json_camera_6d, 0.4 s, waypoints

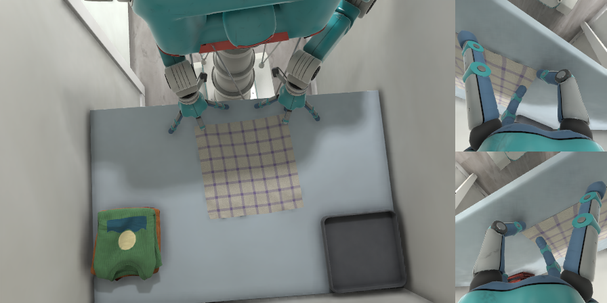R -87 -95 1129, 15 46 88, 38 79 -48, 27, tips 0 -20 123, 93 0 111, 0 20 123, -92 0 112. L 178 -115 1130, -8 48 87, 20 -85 49, 28, tips 0 21 123, 92 0 112, 0 -21 123, -96 0 109. Base. Camera 1932, 0 -13 -99
{"right": {"position": [-0.087, -0.095, 1.129], "rotation": [0.914, -0.402, 0.050, 0.375, 0.794, -0.478], "gripper": 0.027, "thumb": [0.000, -0.020, 0.123], "index": [0.093, 0.000, 0.111], "middle": [0.000, 0.020, 0.123], "ring": [-0.092, 0.000, 0.112]}, "left": {"position": [0.178, -0.115, 1.130], "rotation": [-0.976, -0.217, 0.029, 0.203, -0.850, 0.487], "gripper": 0.028, "thumb": [0.000, 0.021, 0.123], "index": [0.092, 0.000, 0.112], "middle": [0.000, -0.021, 0.123], "ring": [-0.096, 0.000, 0.109]}, "base": [0.000, 0.000, 0.000]}

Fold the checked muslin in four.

{"right": {"position": [-0.093, -0.109, 1.121], "rotation": [0.944, -0.328, 0.044, 0.313, 0.844, -0.435], "gripper": 0.027, "thumb": [0.000, -0.021, 0.123], "index": [0.096, 0.000, 0.108], "middle": [0.000, 0.021, 0.123], "ring": [-0.096, 0.000, 0.108]}, "left": {"position": [0.178, -0.129, 1.122], "rotation": [-0.990, -0.137, 0.024, 0.134, -0.890, 0.437], "gripper": 0.028, "thumb": [0.000, 0.021, 0.123], "index": [0.096, 0.000, 0.108], "middle": [0.000, -0.021, 0.123], "ring": [-0.095, 0.000, 0.109]}, "base": [0.000, 0.000, 0.000]}
